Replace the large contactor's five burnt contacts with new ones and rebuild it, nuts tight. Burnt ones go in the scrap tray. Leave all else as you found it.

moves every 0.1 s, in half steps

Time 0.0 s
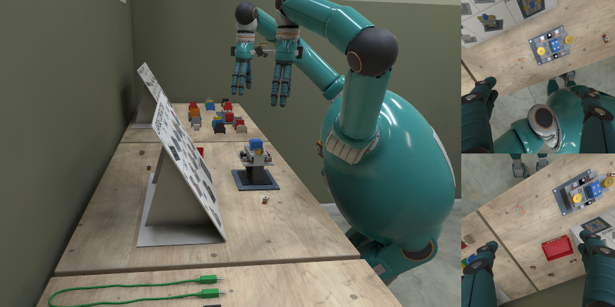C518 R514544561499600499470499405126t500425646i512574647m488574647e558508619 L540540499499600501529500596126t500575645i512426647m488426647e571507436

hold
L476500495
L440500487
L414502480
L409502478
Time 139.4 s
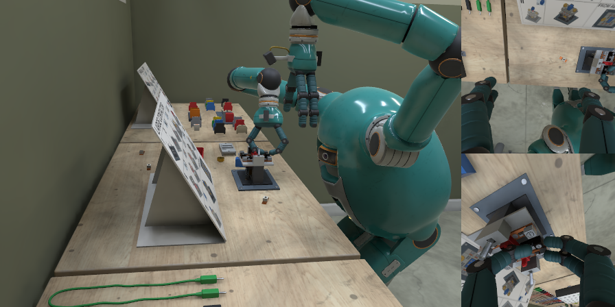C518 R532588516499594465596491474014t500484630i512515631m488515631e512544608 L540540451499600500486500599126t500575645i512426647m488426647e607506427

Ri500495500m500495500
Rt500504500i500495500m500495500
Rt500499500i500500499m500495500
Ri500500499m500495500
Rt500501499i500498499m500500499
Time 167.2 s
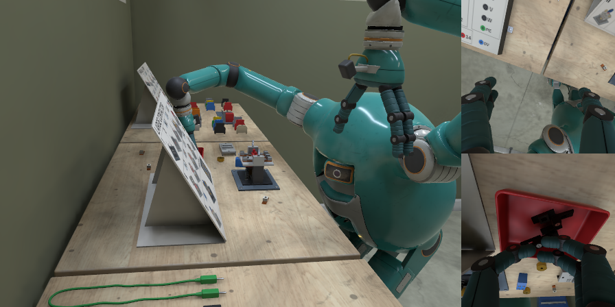C518 R473601549521597510473496596004t500488630i512512631m488506630e505539604 L563540406499600500457500590126t500575645i512426647m488426647e634506402

R498530499
R498520499
hold
hold
hold
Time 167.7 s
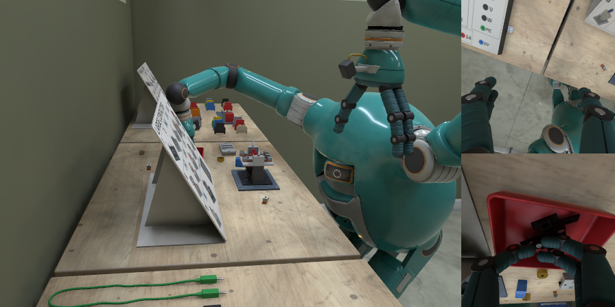C518 R473605548521597510473496596004t500488630i512512631m488506630e504540604 L563540406499600500457500590126t500575645i512426647m488426647e634506402

Rt500502500i500497499
R500498500500498500500t500499500i500499500
Rt500498500i500502500m500502500
R500494500500502500500t500497500i500503500m500503500
R500480500t500495500i500506500m500507500
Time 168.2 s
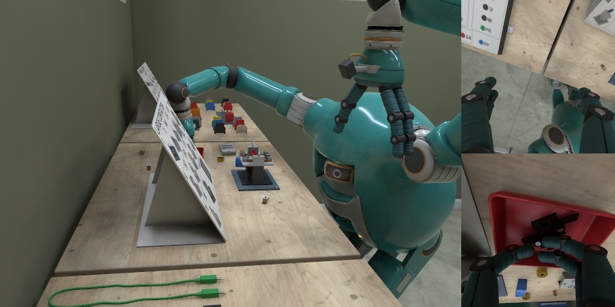C518 R473603548521597510473496596008t500486630i512514631m488507630e504540604 L563540406499600500457500590126t500575645i512426647m488426647e634506402

R496466502499494502500t500497500i500503500m500508501
R480462510492464504500m500507501
R460468517487434508500i500499500
R443482525484414511500i500499499
R435494529486406512500
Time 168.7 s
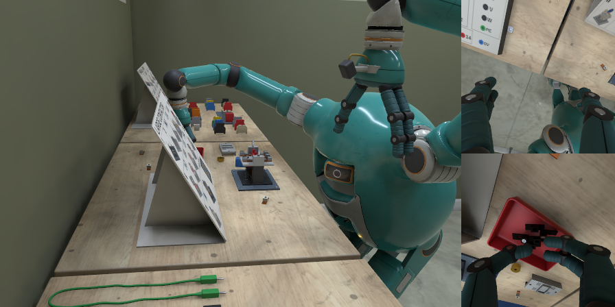C518 R463596553509599508430501571015t500483630i512516631m488515631e506539605 L563540406499600500457500590126t500575645i512426647m488426647e634506402

R433500529490402513500e505498506
R433500529495400514500
R433498529499400514500
R433500532501402516500
R431500531505402516500
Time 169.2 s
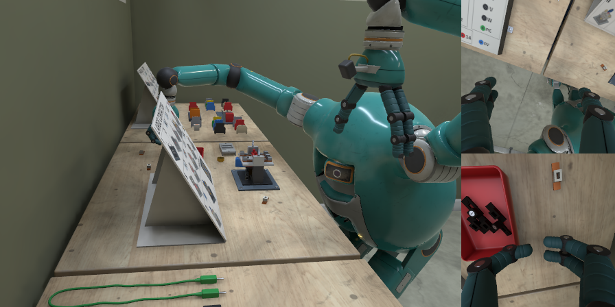C518 R444596561489599505401490488015t500483630i512515630m488515631e507540607 L563540406499600500457500590126t500575645i512426647m488426647e634506402

R433502529510400517500
R432502526515402516500
R433500529517404518500e500498500
R435504529520406517500
R439506527522414517500
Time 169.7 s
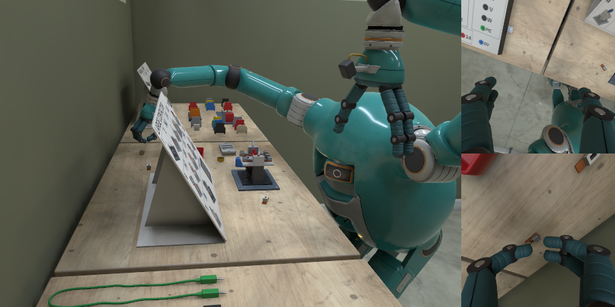C518 R426596569470595502449486415015t500483630i512515630m488515631e507542608 L563540406499600500457500590126t500575645i512426647m488426647e634506402

R461516518517442510500
R482520507508472506500
R496514502
hold
hold
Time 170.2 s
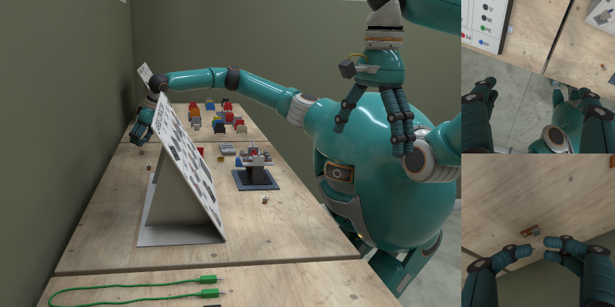C518 R422599571466594501467490406015t500483630i512515630m488515631e507543608 L563540406499600500457500590126t500575645i512426647m488426647e634506402

hold
hold
R500520500500502500500
R499540502
R499542502500502500500
R500528500
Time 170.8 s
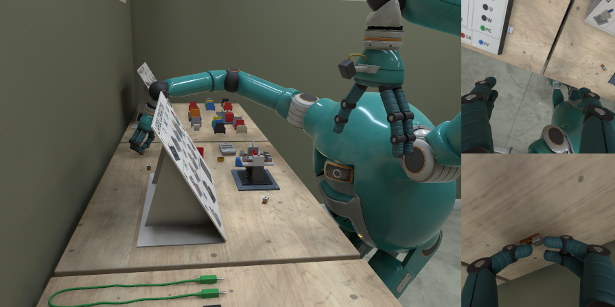C518 R422606571466594502466490407015t500483630i512515630m488515631e506545608 L563540406499600500457500590126t500575645i512426647m488426647e634506402

R500514500
R500504500
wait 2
Rt500506500i500495500m500495500
hold
Rm500495500
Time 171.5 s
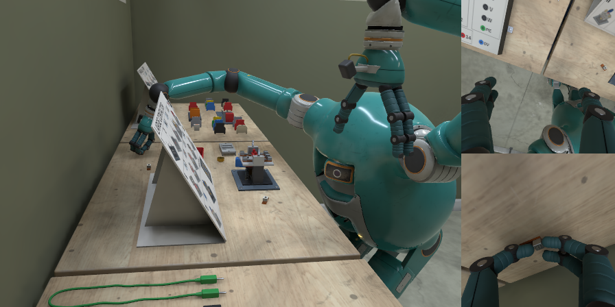C518 R422607571466594502466490407008t500487630i512513631m488512631e506545608 L563540406499600500457500590126t500575645i512426647m488426647e634506402

Rt500499500i500501500m500495500
Rm500495500
Rm500495500
Rt500501499i500498500m500500499
Rt500504498i500496499m500499499
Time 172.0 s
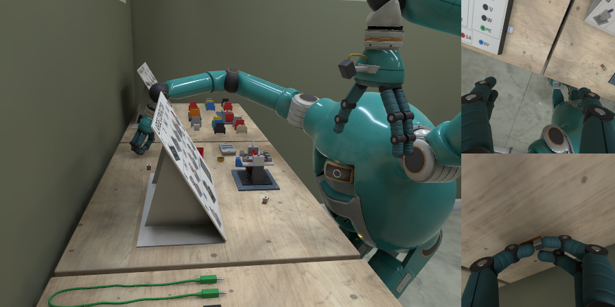C518 R422607571466594502466489407006t500486630i512514631m488506631e506545608 L563540406499600500457500590126t500575645i512426647m488426647e634506402

hold
Rt500504498m500499499
R500496500i500496498
R500488500
R500478500m500499500
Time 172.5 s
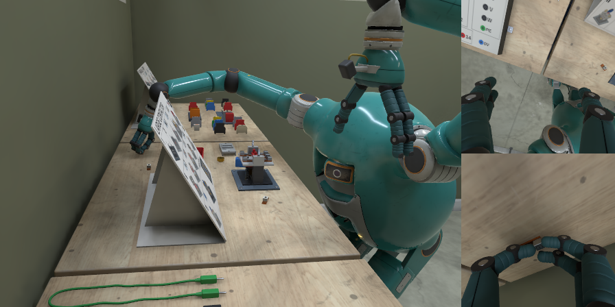C518 R422606571466594502466490407004t500488629i512513631m488506629e506545608 L563540406499600500457500590126t500575645i512426647m488426647e634506402

R500470500
R500472500
hold
hold
hold
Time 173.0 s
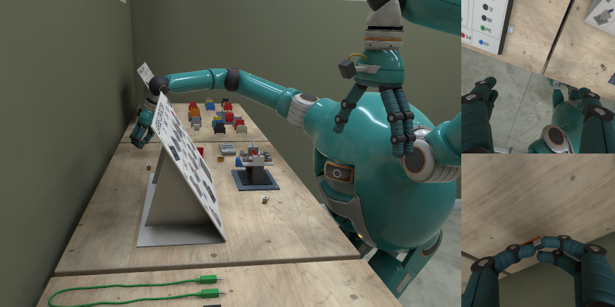C518 R422601571466594502466489407004t500488629i512513631m488505629e506544608 L563540406499600500457500590126t500575645i512426647m488426647e634506402

R534486495500514497500
R568472489496528495500
R591466486495536494500
R600470483495540494500
R603472477495542494500
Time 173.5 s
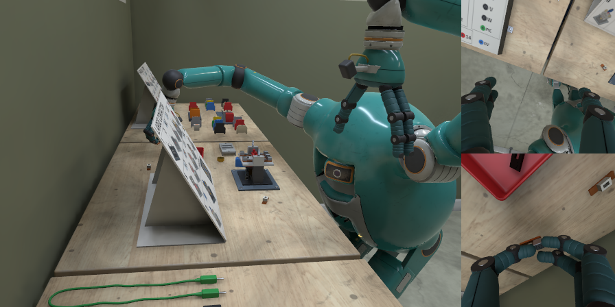C518 R440595568471595507444488418004t500488629i512513631m488505629e513542614 L563540406499600500457500590126t500575645i512426647m488426647e634506402

R601472469495542494500
R597474458498544493500
R594476448498544493500
R589478439499542494500e483484477
R587480435498542496500e477480467
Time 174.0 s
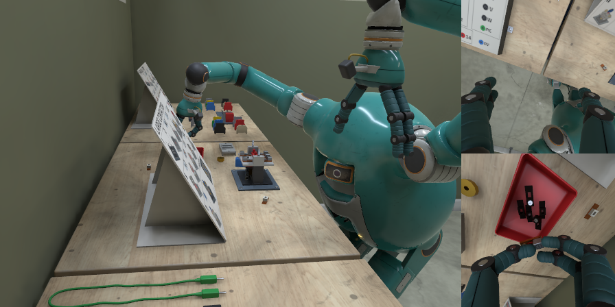C518 R466588556479597514416489446003t500488629i512513631m488505629e513539614 L563540406499600500457500590126t500575645i512426647m488426647e634506402

R585480431500544497500e470478457
R583480430500544497500e466478449
R582480429500544497500e465476441
R582482429501544498500e465472433
R582482432504544498500e468468426
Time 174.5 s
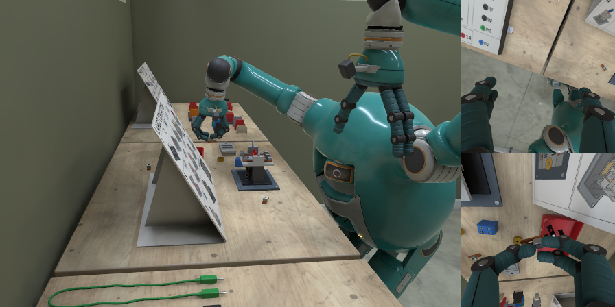C518 R489583537487597521402491483003t500488629i512513631m488505629e505533600 L563540406499600500457500590126t500575645i512426647m488426647e634506402

R582480432503544500500
R583482430503544500500
R582482432504542501500
R572490439504538501500
R557498451502532501500
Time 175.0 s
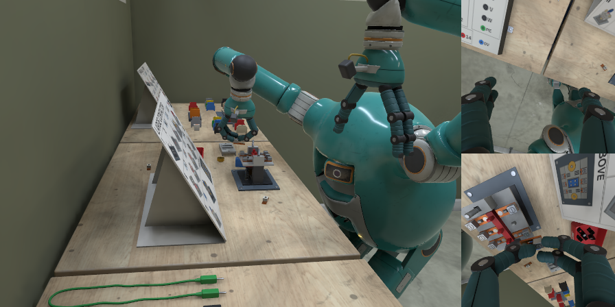C518 R511579519496596528403490521003t500488629i512513631m488505629e499524577 L563540406499600500457500590126t500575645i512426647m488426647e634506402

R535512471502520501500e499486462
R513520490
R501516498
R499506502498500499500
hold
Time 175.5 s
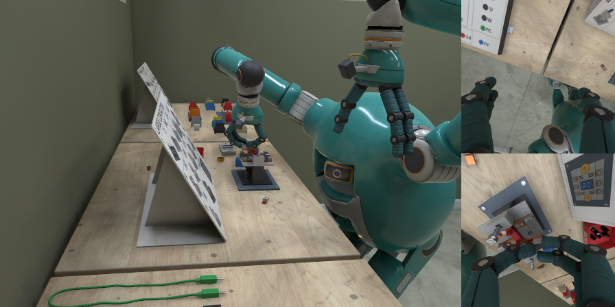C518 R515582516498596529405490529003t500488629i512513631m488505629e498523572 L563540406499600500457500590126t500575645i512426647m488426647e634506402

Rt500502499i500495497
hold
hold
R498508499500494493500
R497516500502490487500
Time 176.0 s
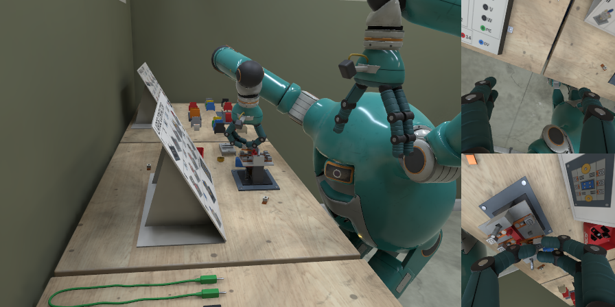C518 R515582516500596529404492528003t500488629i512512631m488505629e498523572 L563540406499600500457500590126t500575645i512426647m488426647e634506402

R497520500502488484500
R499518502502488484500
R499514502501492488500
R500512500500496493500
R500512500500498497500
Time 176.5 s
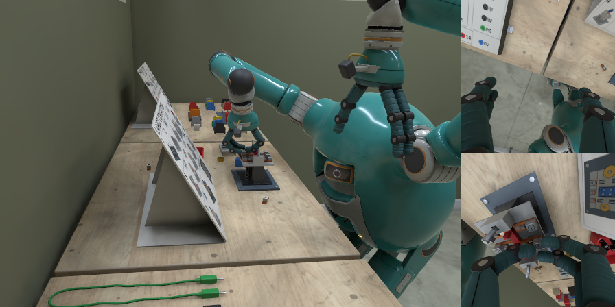C518 R515587516509595530402503520003t500488629i512512631m488505629e496528572 L563540406499600500457500590126t500575645i512426647m488426647e634506402

R500510500
R500506500
hold
hold
hold
Rt500501500i500497499
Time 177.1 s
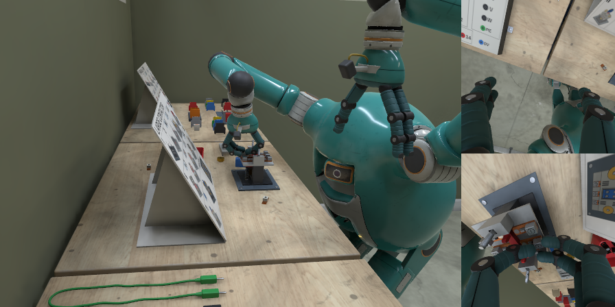C518 R515588516509595530402503519003t500488629i512512631m488505629e496528572 L563540406499600500457500590126t500575645i512426647m488426647e634506402

Rt500499500i500499500
Rt500498500i500502500m500502500
Rt500497500i500503500m500503500
Rt500496500i500505500m500505500
Ri500503500m500507501
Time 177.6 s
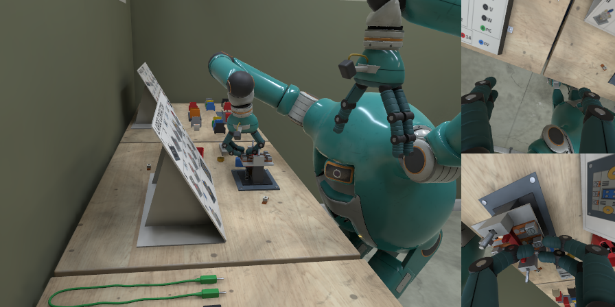C518 R515588516509595530402503519009t500485630i512515631m488508629e496528572 L563540406499600500457500590126t500575645i512426647m488426647e634506402

Rt500499500i500501500m500507501
Ri500499500
hold
hold
R500478500t500498500i500501500m500503500
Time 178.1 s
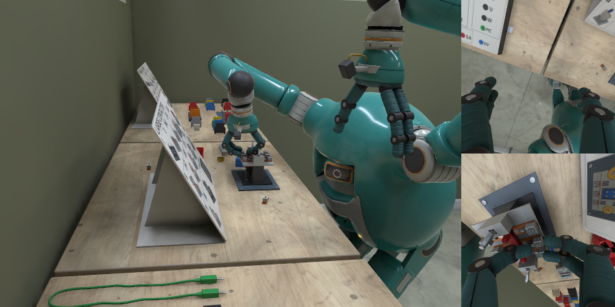C518 R515588516509595530402503519014t500484630i512515631m488514630e496528572 L563540406499600500457500590126t500575645i512426647m488426647e634506402

R498456503500502500500
R492446517499512502500
R483452535499522504500
R468470561499534504500
R458488581499542504500
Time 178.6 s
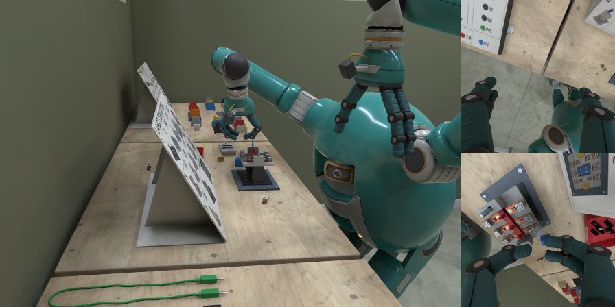C518 R511577523511595528406501534017t500482630i512516631m488517630e499526582 L563540406499600500457500590126t500575645i512426647m488426647e634506402

R451498591500546503500e533516598
R445500589502546504500
R436500582502546504500
R426502572502546504500
R415500559503546502500
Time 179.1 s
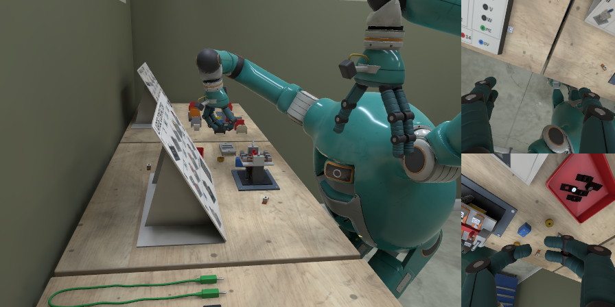C518 R495577546520596521429499571017t500482630i512516631m488517630e508532604 L563540406499600500457500590126t500575645i512426647m488426647e634506402

R407500543504546501500
R401506525506544502500
R397512510506544502500
R399520494506546502500
R404530478507546500500e461502433
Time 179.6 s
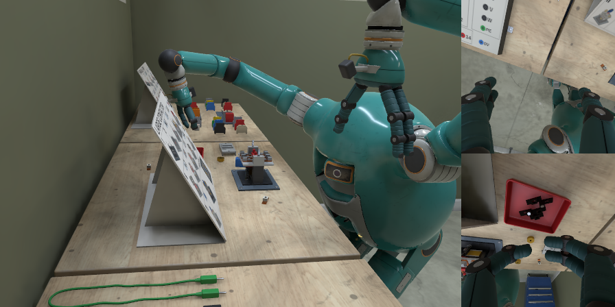C518 R469579552528595514466496594017t500482630i512516631m488517630e503534598 L563540406499600500457500590126t500575645i512426647m488426647e634506402

R410540460507544500500e457504417
R416544449507544500500
R419548444510544500500
R425550443508544499500
R439546448508536499500
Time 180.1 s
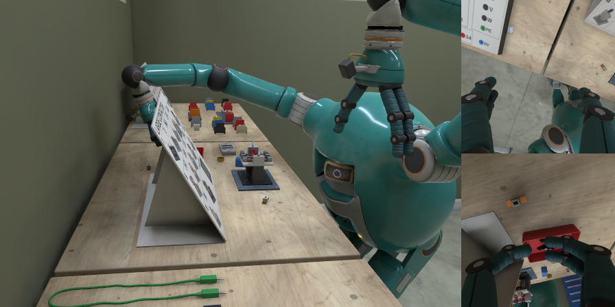C518 R447590541535593508507489599017t500482630i512516631m488517630e491540573 L563540406499600500457500590126t500575645i512426647m488426647e634506402

R451538458507530498500
R466532469506520499500
R483530482502512501500
R493522492
R498510499
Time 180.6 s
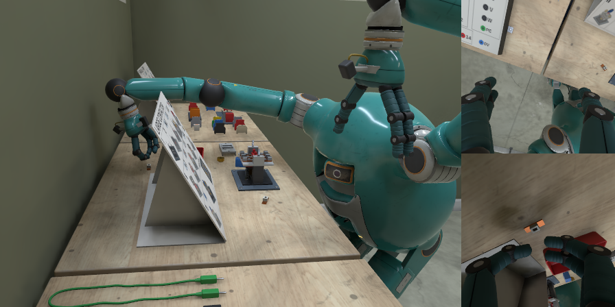C518 R439599534537593505524485596017t500482630i512516631m488517630e488549556 L563540406499600500457500590126t500575645i512426647m488426647e634506402

hold
hold
hold
hold
R498516499
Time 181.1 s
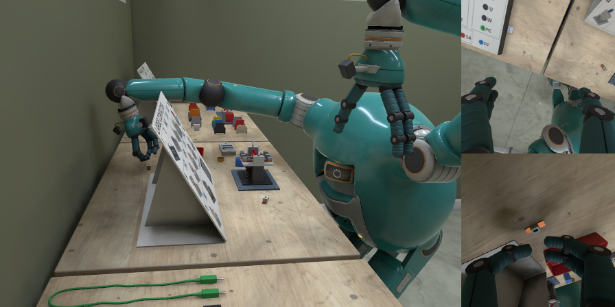C518 R439599534537593505524485596017t500482630i512516631m488517630e488549556 L563540406499600500457500590126t500575645i512426647m488426647e634506402

R497528500
R497532500
R499528502
R500522500
R500514500
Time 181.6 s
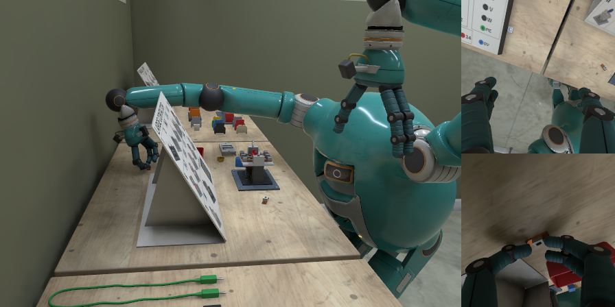C518 R439606534537593505524485596017t500482630i512516631m488517630e488553557 L563540406499600500457500590126t500575645i512426647m488426647e634506402

hold
R500502500
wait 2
Rt500505500i500495500m500496500
Rt500506500m500495500
Ri500495500
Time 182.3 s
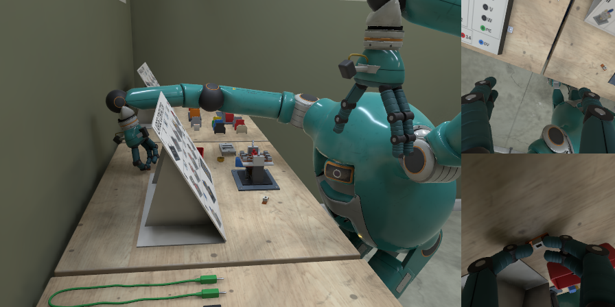C518 R439607534537593505524485596011t500485630i512514631m488515630e487553557 L563540406499600500457500590126t500575645i512426647m488426647e634506402

Rt500504500i500494500m500495500
Rt500498499i500499499m500495500
Rt500498499m500495500
R500502500m500495500
Rm500495500
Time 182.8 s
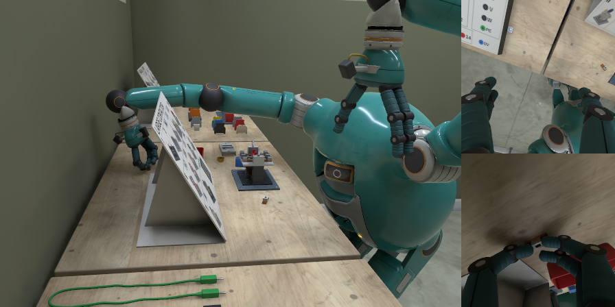C518 R439607534537593505524485596008t500485629i512513631m488508631e487553557 L563540406499600500457500590126t500575645i512426647m488426647e634506402

Rt500502499i500498499m500500499
Rt500504499i500497499m500500499
hold
Rt500504499i500496499
Rm500499499
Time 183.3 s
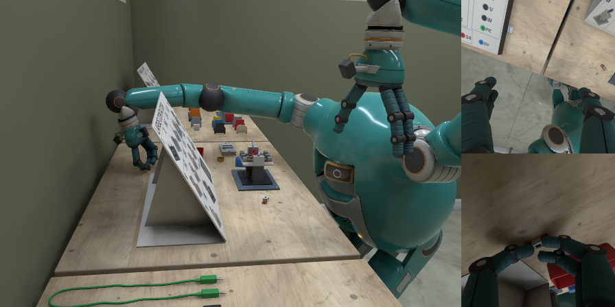C518 R439607534537593505524485596006t500486629i512513631m488506630e487553557 L563540406499600500457500590126t500575645i512426647m488426647e634506402

R500492500i500495498
R500484500m500499500
R500474500
R500468500
R500478500
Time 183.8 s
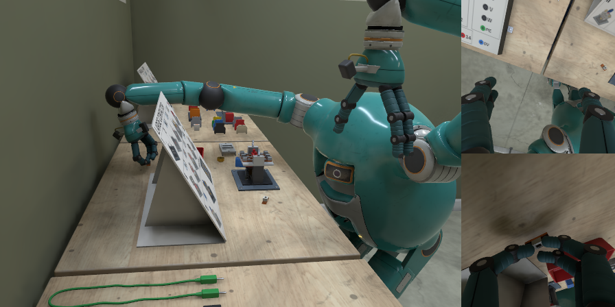C518 R439602534537593505524485596006t500486630i512513631m488506629e488551556 L563540406499600500457500590126t500575645i512426647m488426647e634506402

R500492500
hold
hold
R516486509500492500500e505472539 Le498500499
R532474517498482503500
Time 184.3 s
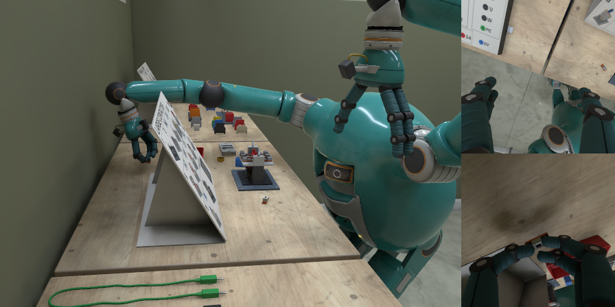C518 R440600535537593506521485597006t500486630i512513631m488505629e488549559 L563540406499600500457500590126t500575645i512426647m488426647e634506402

R540466523496480505500
R552460527496474505500
R567452534496466505500
R578448539495462506500
R583446543495458506500
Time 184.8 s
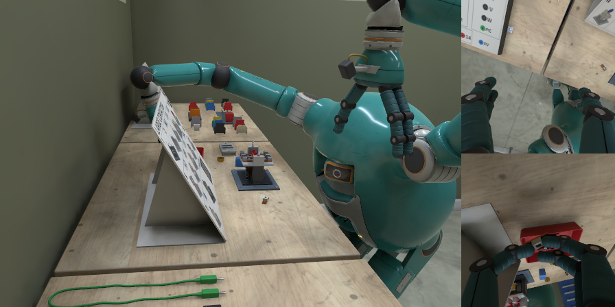C518 R455589543528595512495489599006t500486630i512513631m488505629e496537585 L563540406499600500457500590126t500575645i512426647m488426647e634506402

R587444541498456503500
R589446535499456502500e545478569
R594452516499456502500
R599462492499456502500
R598474467502456501500
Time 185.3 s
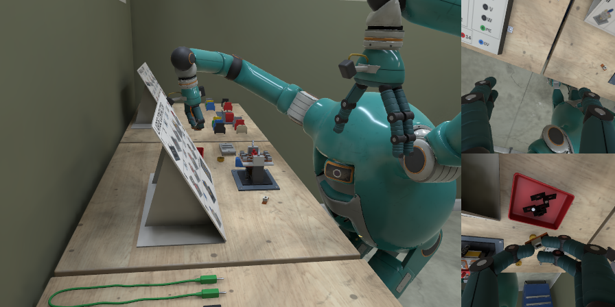C518 R480576549517597520457489590006t500486630i512513631m488505630e506532602 L563540406499600500457500590126t500575645i512426647m488426647e634506402

R592488444503456500500
R587496428504456498500
R584502423504456498500e480468437
R582502422506458499500
R581502423506458499500
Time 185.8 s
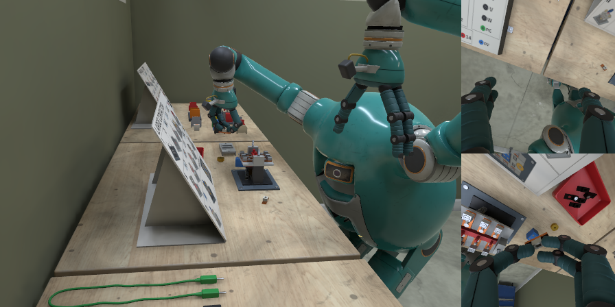C518 R503574531506596528425486565006t500486630i512513631m488505629e503525589 L563540406499600500457500590126t500575645i512426647m488426647e634506402

R579502422505458496500
R579504422506458495500
R573508430508462496500e497472395
R562512442507466498500
R541516463504478498500
